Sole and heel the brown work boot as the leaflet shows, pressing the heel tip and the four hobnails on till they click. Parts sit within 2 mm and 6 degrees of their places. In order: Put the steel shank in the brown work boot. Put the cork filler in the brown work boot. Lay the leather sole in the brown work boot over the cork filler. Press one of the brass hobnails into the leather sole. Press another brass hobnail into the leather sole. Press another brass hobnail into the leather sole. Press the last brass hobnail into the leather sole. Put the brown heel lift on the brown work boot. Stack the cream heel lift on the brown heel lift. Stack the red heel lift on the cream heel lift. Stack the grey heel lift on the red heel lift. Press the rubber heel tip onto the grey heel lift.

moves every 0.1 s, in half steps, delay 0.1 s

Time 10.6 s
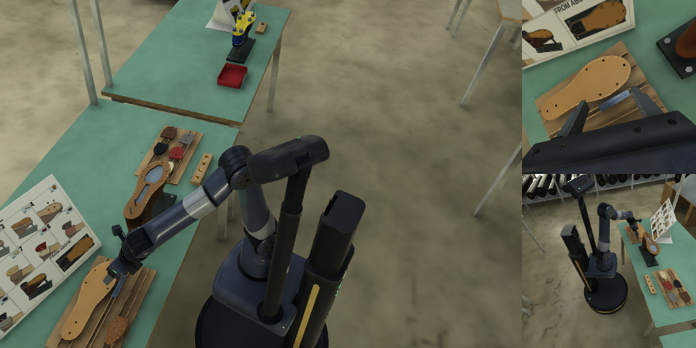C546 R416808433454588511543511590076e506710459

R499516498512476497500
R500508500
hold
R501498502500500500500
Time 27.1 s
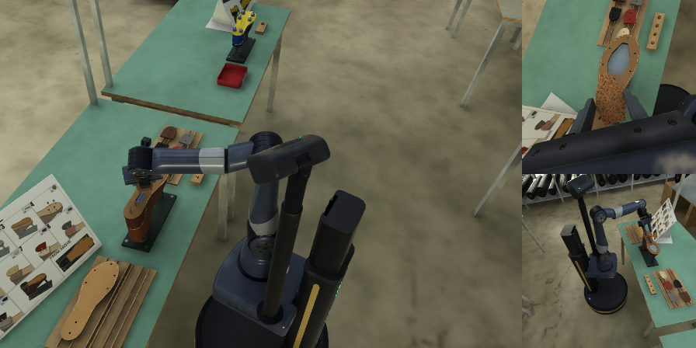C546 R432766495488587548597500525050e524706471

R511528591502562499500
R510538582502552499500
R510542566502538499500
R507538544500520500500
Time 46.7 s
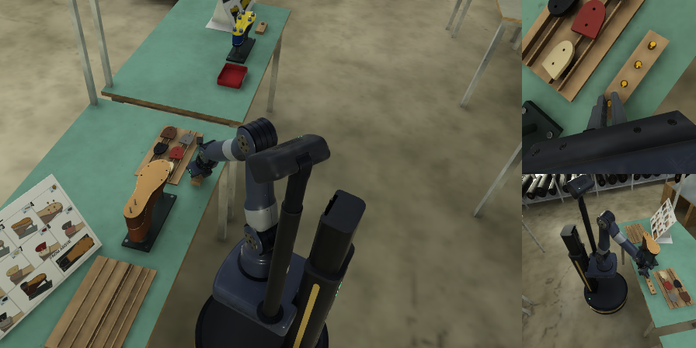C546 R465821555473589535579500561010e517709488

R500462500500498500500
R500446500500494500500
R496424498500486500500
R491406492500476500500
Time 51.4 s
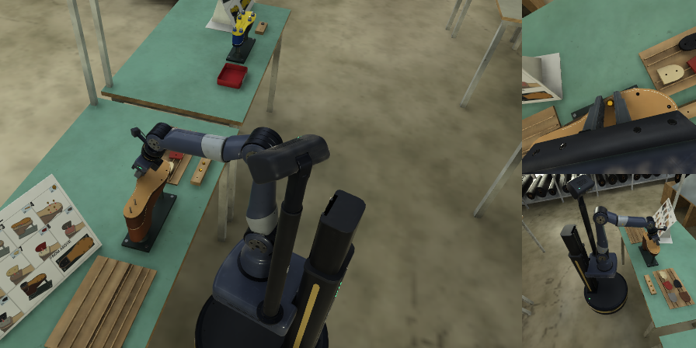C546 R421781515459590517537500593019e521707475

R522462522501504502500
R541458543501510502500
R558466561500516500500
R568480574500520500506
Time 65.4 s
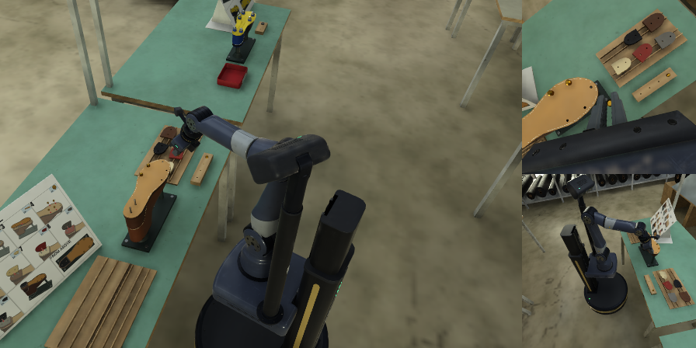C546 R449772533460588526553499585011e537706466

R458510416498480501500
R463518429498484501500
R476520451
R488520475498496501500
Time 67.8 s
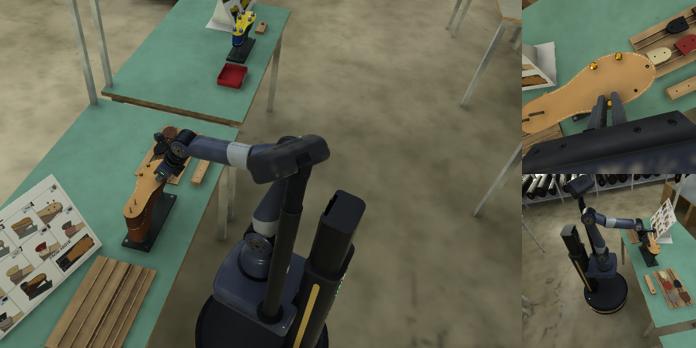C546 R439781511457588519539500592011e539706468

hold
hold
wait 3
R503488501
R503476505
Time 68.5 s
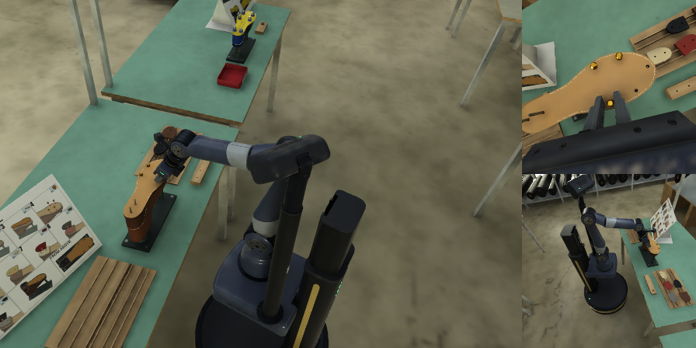C546 R439781511457588519539500592019e539706468

R512468525
R522466550
R533476573
R539490588500500500506
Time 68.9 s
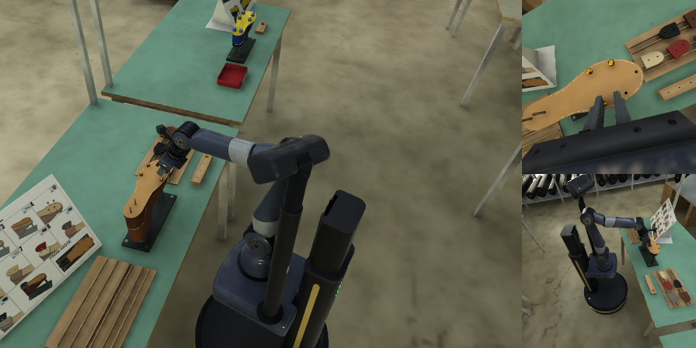C546 R442775516457588519539500592019e539707466

R542502593
R545510597500502500500
R543518595500512500500
R543524595502524499500
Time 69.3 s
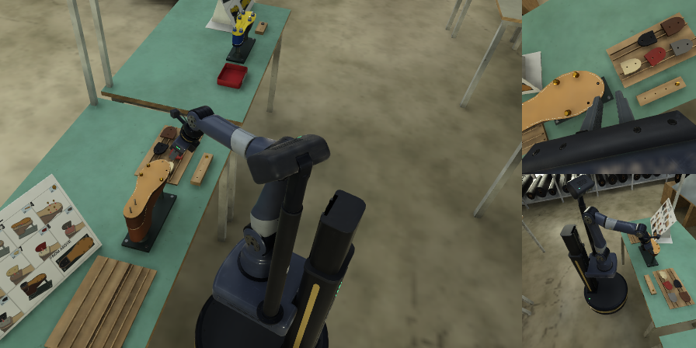C546 R450774536456588518539500592025e534706467

R544530592502530499500
R543534591501534502500
R542542589501536502500
R539548584502534499500
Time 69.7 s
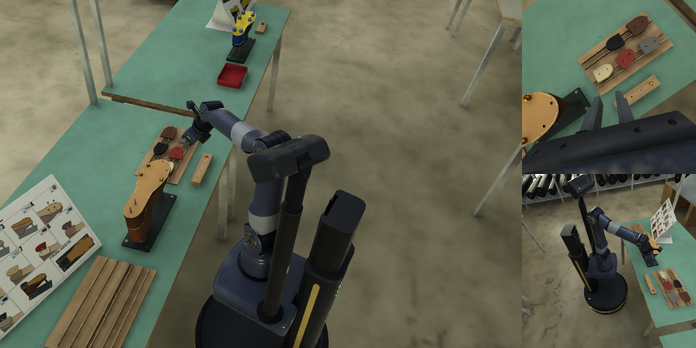C546 R459780556461588527557501582025e528706474

R537556580502534499500
R535564577503536501500
R532572567503534501500
R527580558502534499500
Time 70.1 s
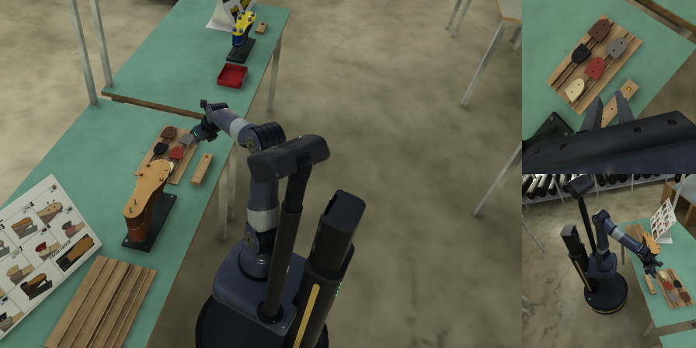C546 R467792574469588536576500565025e523707485

R521580544502528499500
R513572527503522501500
R507552512
R502532503500504500500
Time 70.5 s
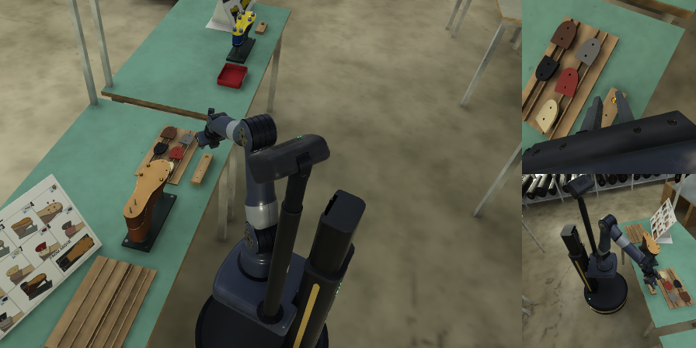C546 R472809585477587543588500548025e517711497

R500516500500502500500
hold
hold
hold
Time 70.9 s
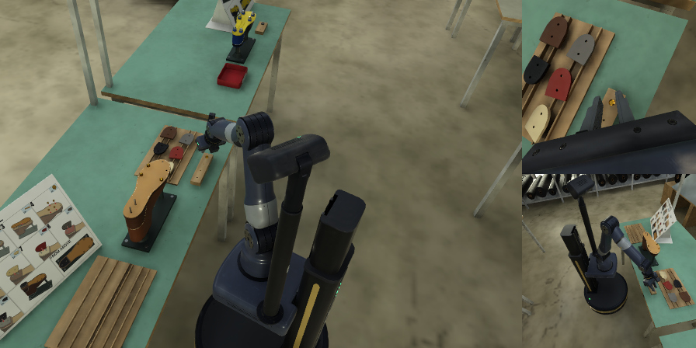C546 R472813585478587543589500546025e516712500

R502508499
R500518500
R500526500
R499526498
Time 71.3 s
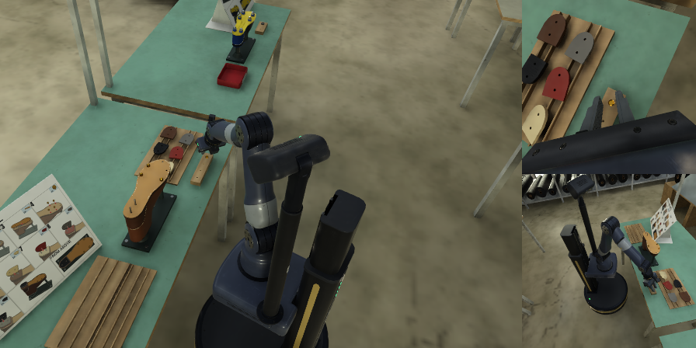C546 R472816585478587543589500546025e515712501

R501522497
R502518499
hold
R500502500
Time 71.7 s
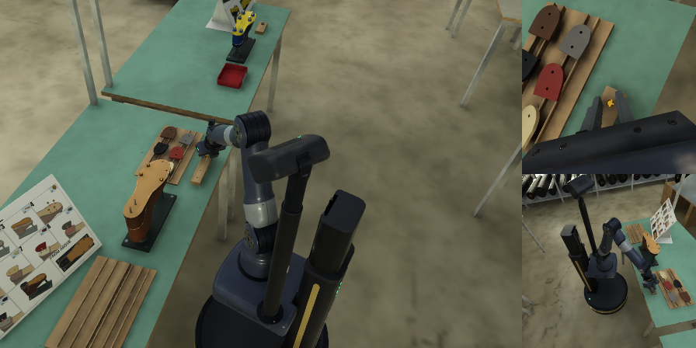C546 R472821585478587543589500546025e514714504

hold
R500500500500500500475
hold
hold
hold
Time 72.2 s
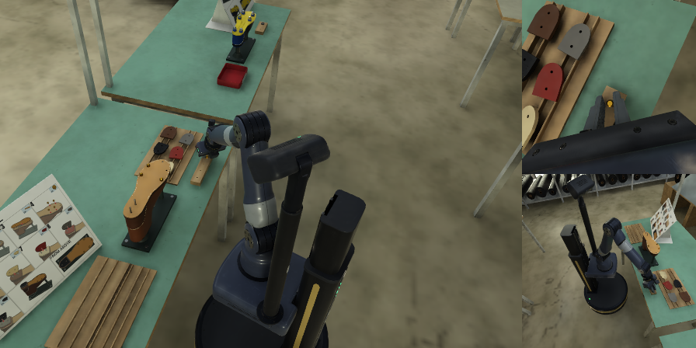C546 R472821585478587543589500546012e514714504

hold
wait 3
R500488500
R500476500
R500462496500498500500
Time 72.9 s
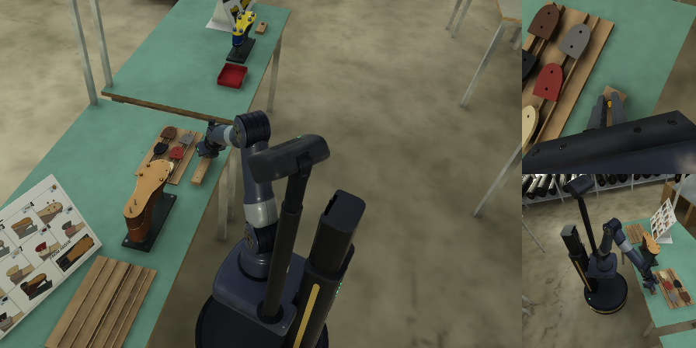C546 R472820585478587543589500546011e514714504

R496450489500496500500
R488432475500490500500
R479420459500482500500
R472416444500478500500
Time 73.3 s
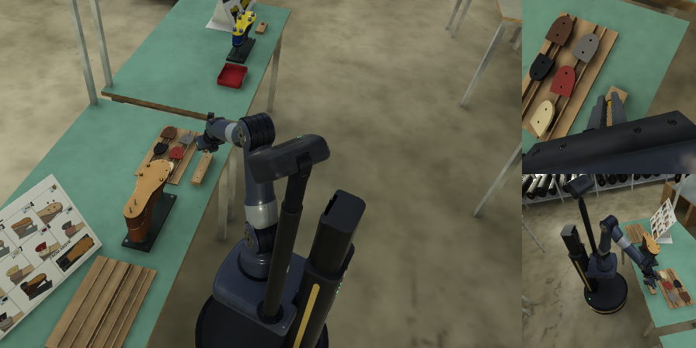C546 R470810583476587543587500549011e517711497

R466422434500478500500
R464428426500478500500
R462434423498478501500
R460440419498478501500
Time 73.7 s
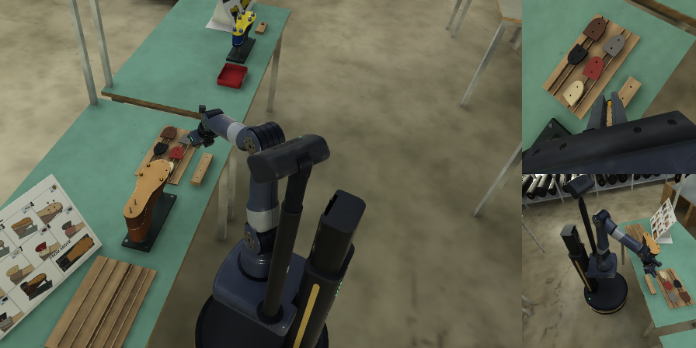C546 R464792569470587539578499562011e524707482

R457446418499478498500
R455452415500478500500
R454456413498478501500
R454462409498478501500
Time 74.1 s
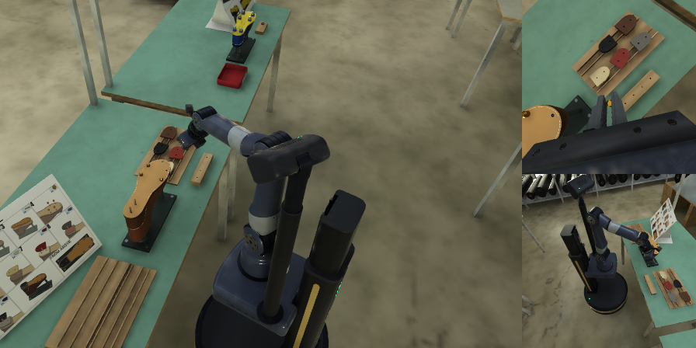C546 R455780550464587533567499574011e530706471

R454470409498478501500
R457484414498480501500
R461498425500484500500
R473508449500490500500
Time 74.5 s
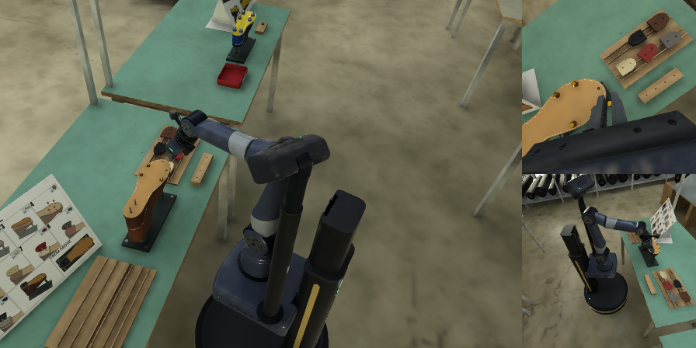C546 R446774531459587527554500584011e536706467

R485512470
R495510487
hold
hold
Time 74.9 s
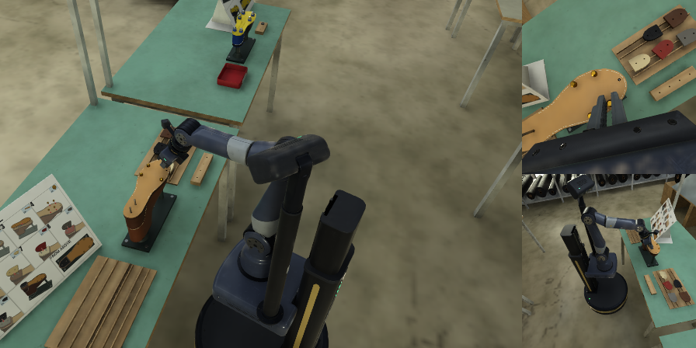C546 R442776523458587525551499586011e538706467

hold
hold
R500508500
R498514501
R499516503
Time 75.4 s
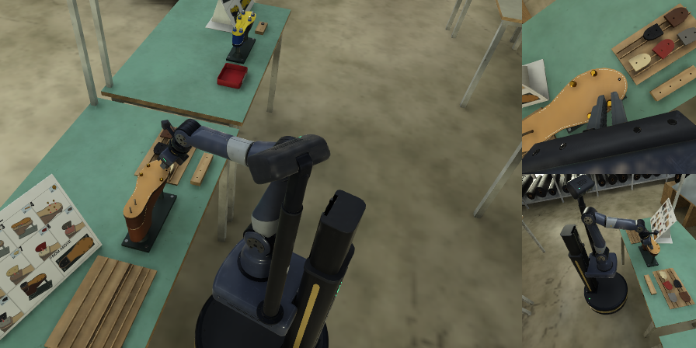C546 R442777523458587525551500586011e537706467

R501516502
R502516499
R502518499
R502522499
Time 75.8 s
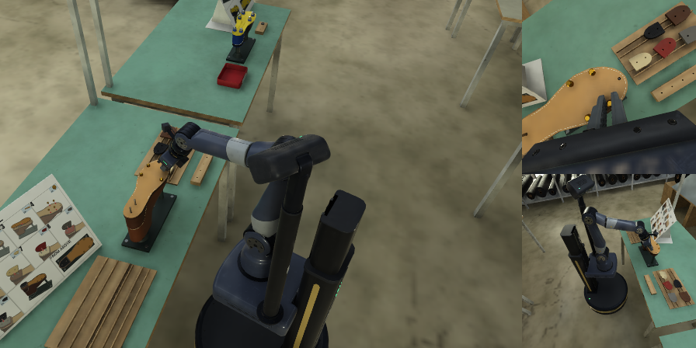C546 R442780523458587526551499586011e537706468

R500524500
R500516500
R502506499
R502502499
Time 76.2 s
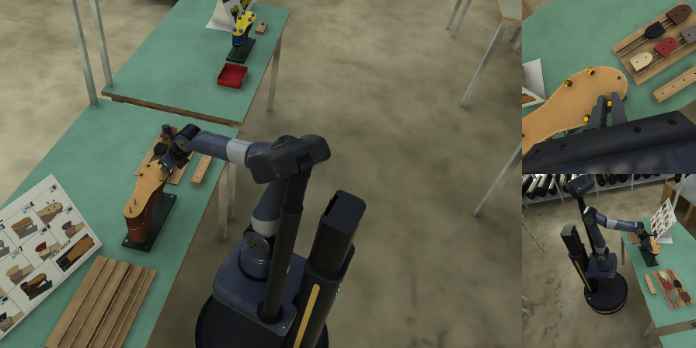C546 R442781523457587526551499586011e536706468

R502498499
hold
R502496499
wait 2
R502498499499500498510
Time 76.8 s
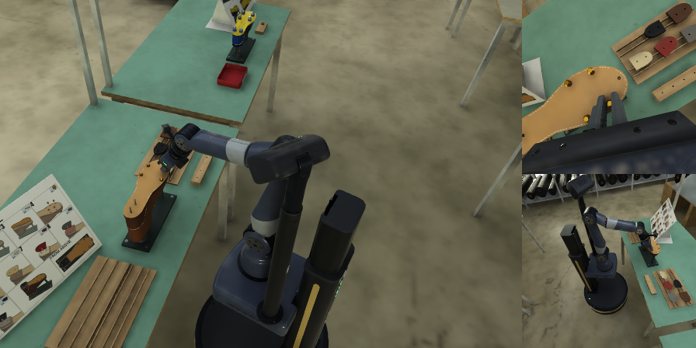C546 R442781523458587525551499586011e536706468

R502500499499500498508
hold
hold
hold
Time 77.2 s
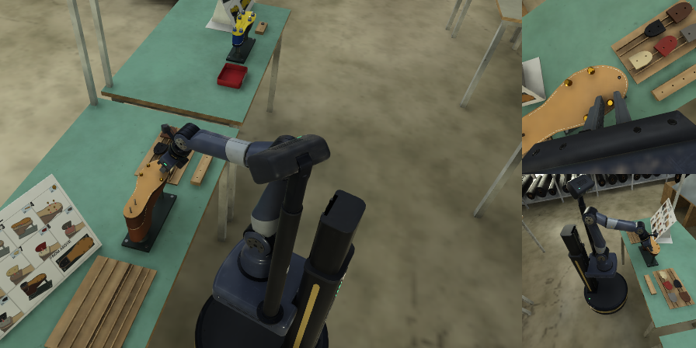C546 R442781523459588525551499586019e536706468

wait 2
R501488502
R500476507498502501500
R496468530500510500500
R493468555500520500500
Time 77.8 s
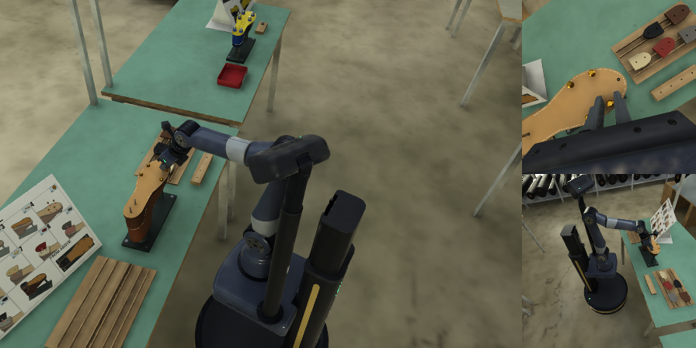C546 R442778524459588525552500585019e536706468

R490476582500536500500
R491490600499550498540
R490502607499556498540
R489510605499556498540
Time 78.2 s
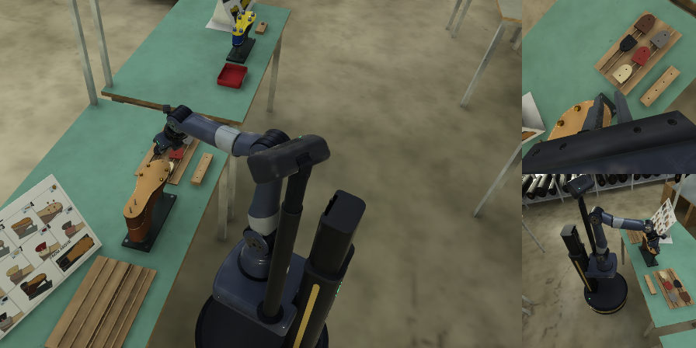C546 R439774542469588535574500567026e527706473

R490516607499558498540
R489522605500558500500
R490528603500556500500
R491530600500554500500
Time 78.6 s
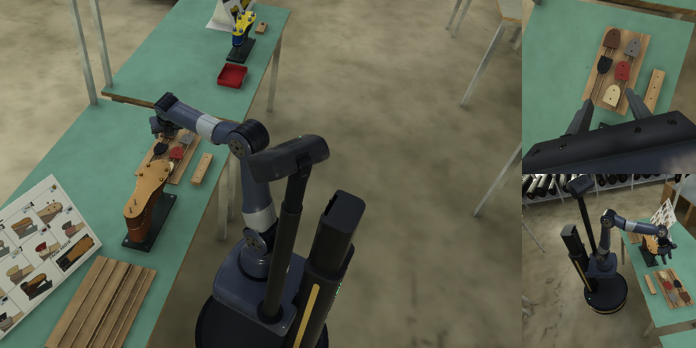C546 R437778565487589543595500530062e511709486

R491534600500556500500
R492536595500554500500
R492542595500548500500
R490546591500536500500
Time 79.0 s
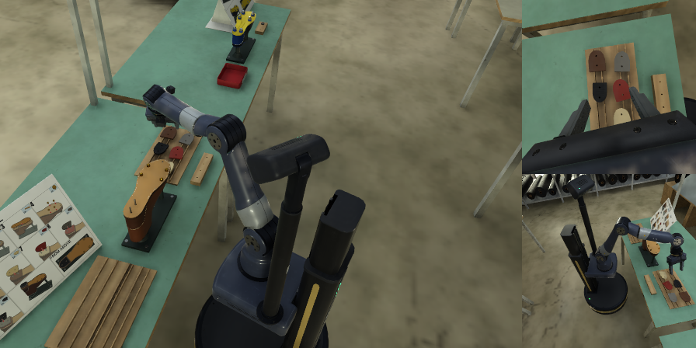C546 R434785586505590544599500490070e495719503

R490552591500522500500
R492554586
R493560583
R493564576
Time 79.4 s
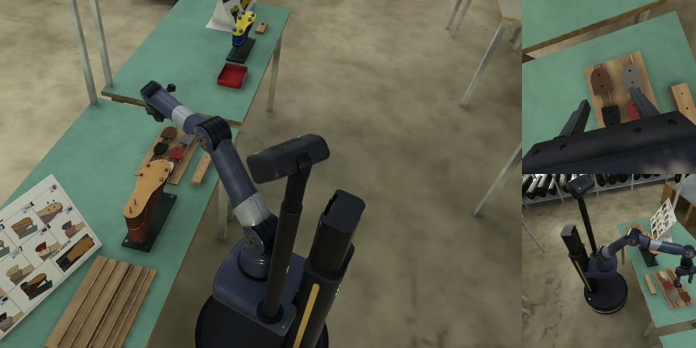C546 R432797605511590542597499476070e484735519

R493568564
R497564546
R497550527
R499532510
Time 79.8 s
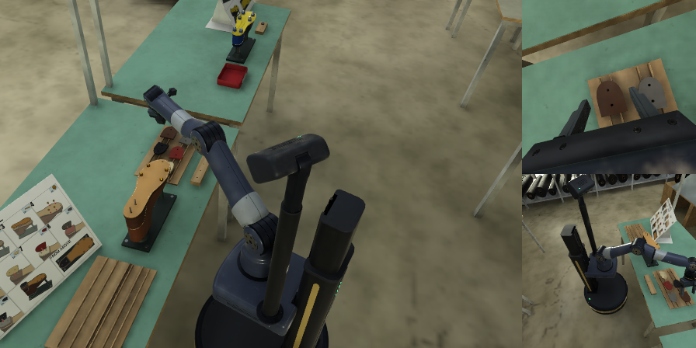C546 R430811618511590542597499476070e480749530

R501514502
hold
hold
hold
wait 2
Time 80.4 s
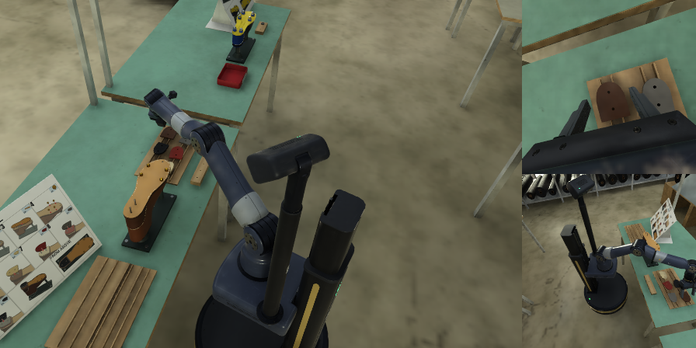C546 R430814619511590543597500476070e479751531

hold
R501496497
hold
R502498499
hold
R502504499
R501512497
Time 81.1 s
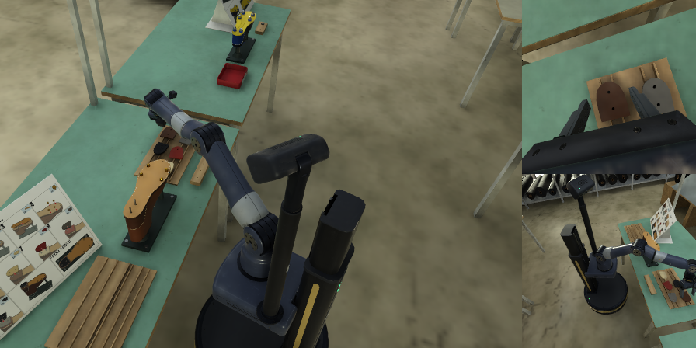C546 R430814619511590543597500476070e479751531

R500520496501500502500
R500522496
R501520497
R500520500
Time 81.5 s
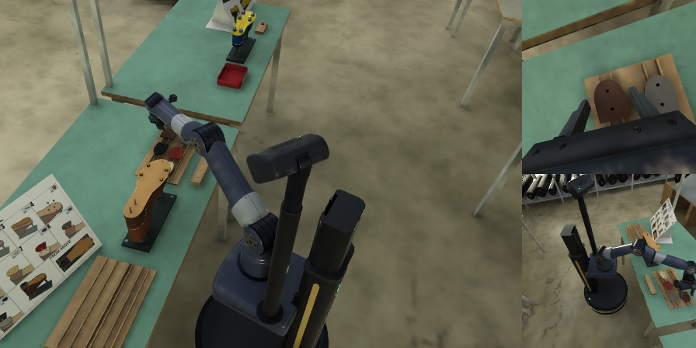C546 R430818618510590543597500476070e479751531

R502514499
hold
hold
hold
R500498500500500500483
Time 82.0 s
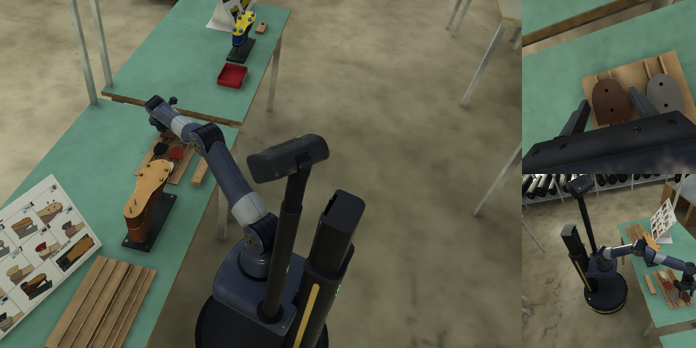C546 R430821618510590543597500476070e479752531

hold
hold
hold
hold
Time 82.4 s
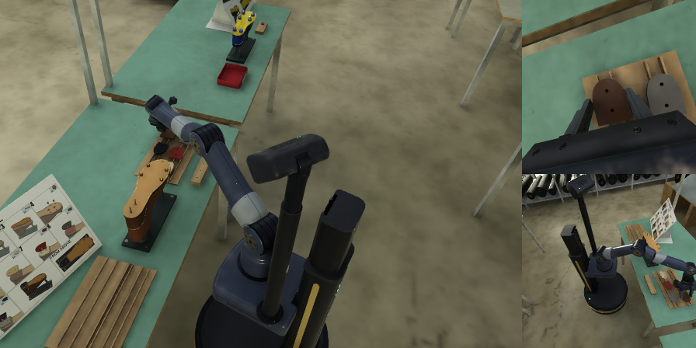C546 R430821618510590543597500476058e479752531

hold
R501498497500500500494
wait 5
R502488499
R501472497500498500500
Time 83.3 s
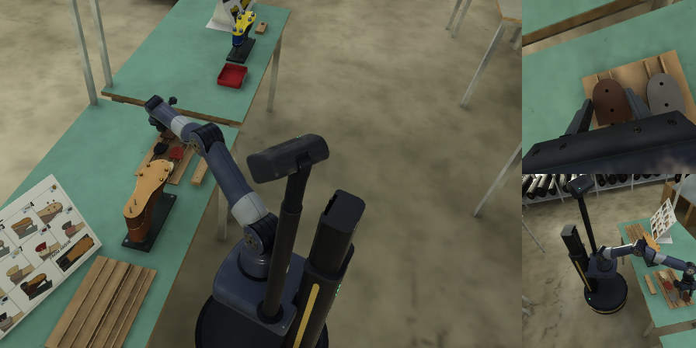C546 R430821618510590543597500476058e479752531

R500452488500492500500
R499436475500482500500
R497424455498462501500
R496420438498446501500
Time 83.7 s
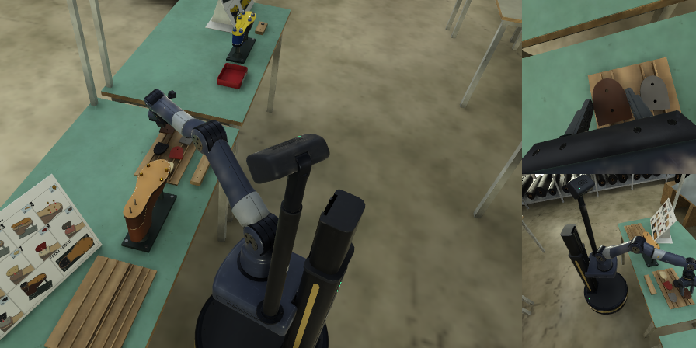C546 R429810615506590544599500487058e481746528

R496422426500438500500
R495430420500436500500
R494436413498436501500
R494440411497436499500
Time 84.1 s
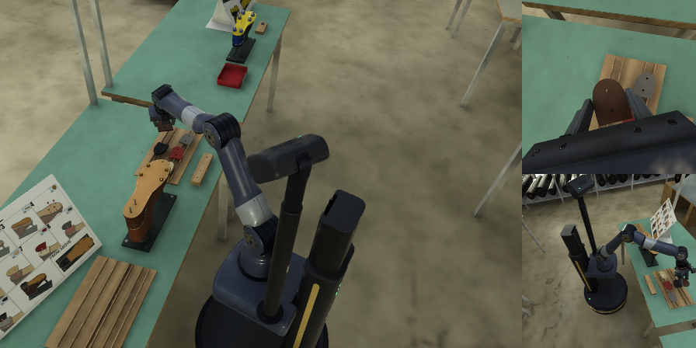C546 R428794598485590542594500533058e491727515

R493444409497436499500
R493448405498434501500
R494452402498434501500
R496454401500434500500
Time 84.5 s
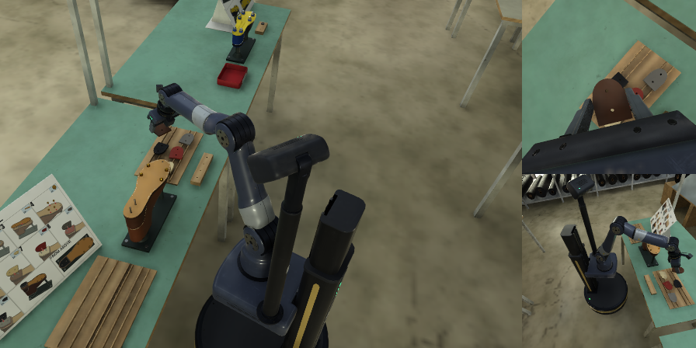C546 R427783578467590530568500573058e502716502

R495458399499434498500
R493460396497434499500
R493464396497434499500
R494468397498434501500
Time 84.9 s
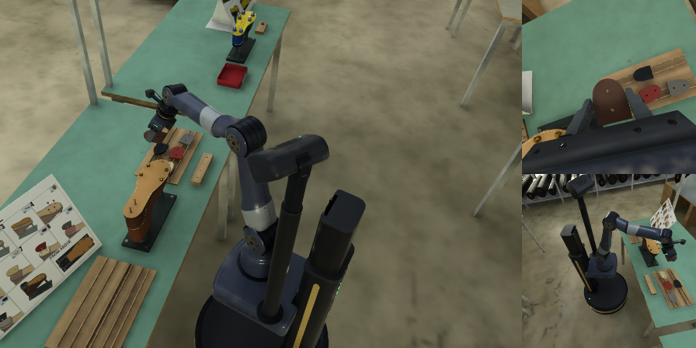C546 R426774556458590511525500597058e510711492

R495470396498434501500
R496472394497434499500
R495476392499432498500
R494480395499434498500
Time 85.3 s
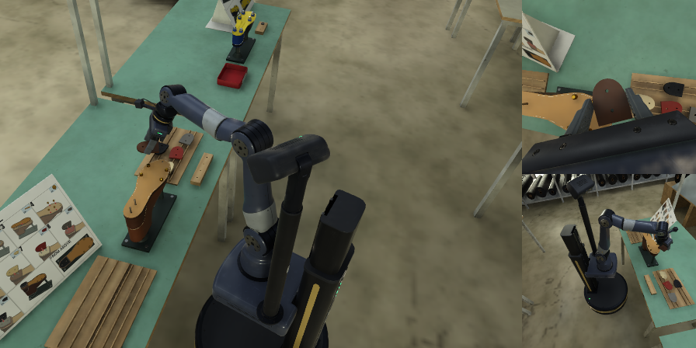C546 R425768533457590490477500597058e514709486

R495482392497434499500
R496486394497434499500
R495490392498434501500
R495496392498434501500
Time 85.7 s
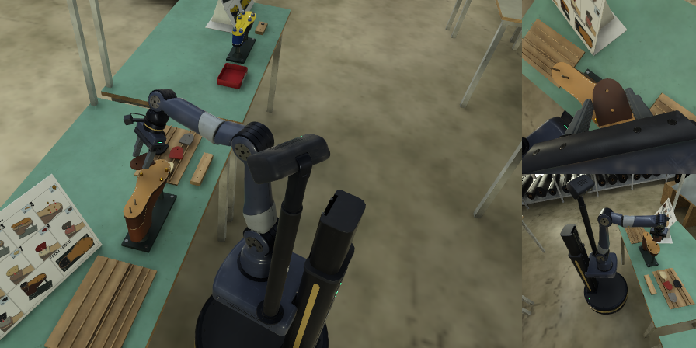C546 R424765510467590471433499574058e514708482

R498502393499434498500
R497510395499436498500
R498520404497448499500
R498526420497466499500
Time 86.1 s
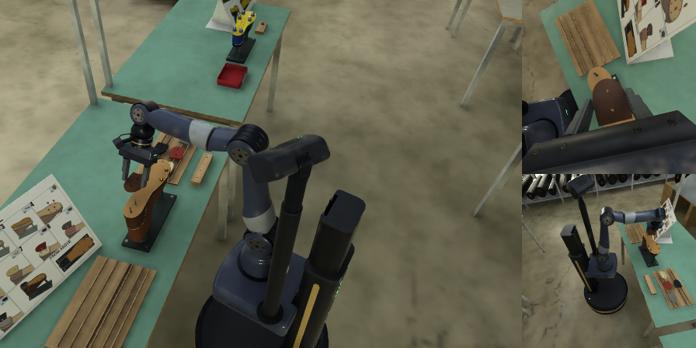C546 R424766487484590459406499535058e511708480

R498526445500482500500
R499520470500492500500
R501512490
R502504499
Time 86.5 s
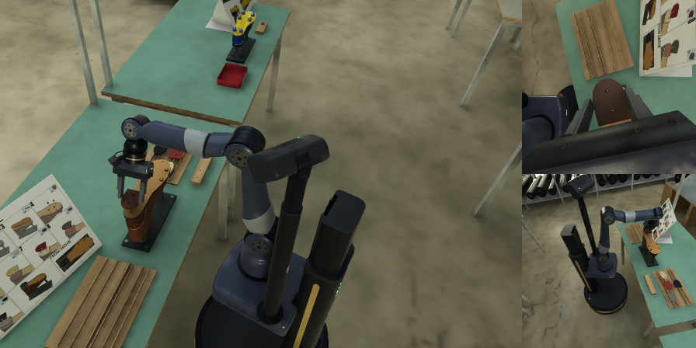C546 R423771477490590457403500523058e509709478

hold
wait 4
R502500503
hold
hold
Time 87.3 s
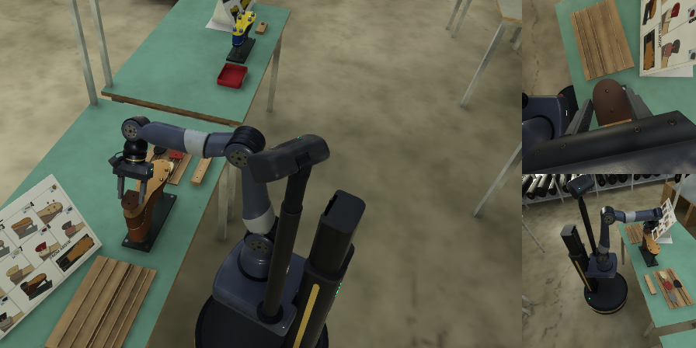C546 R423771477490590457403500523058e509709478

R502498499
R502500499
R502506499
R503512498501500502500
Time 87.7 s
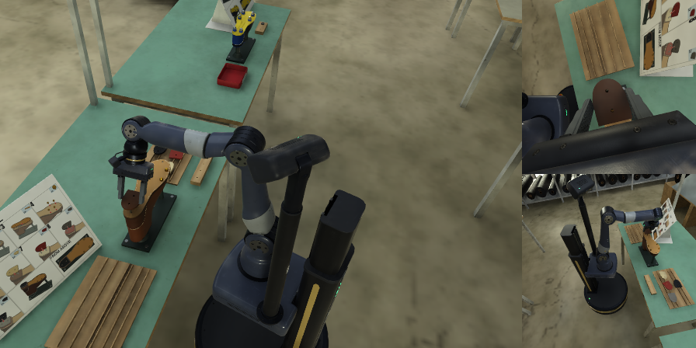C546 R423772477490590457403500523058e509709478

R503516498
R503516501
R501524502
R501530502
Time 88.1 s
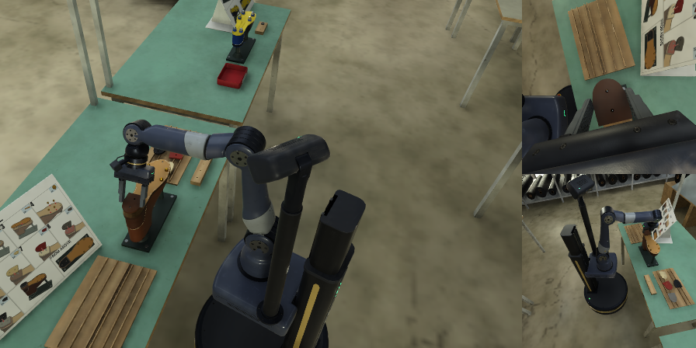C546 R424776477489590457403499523058e510709478

R503526501
R503516501
R500508500
hold
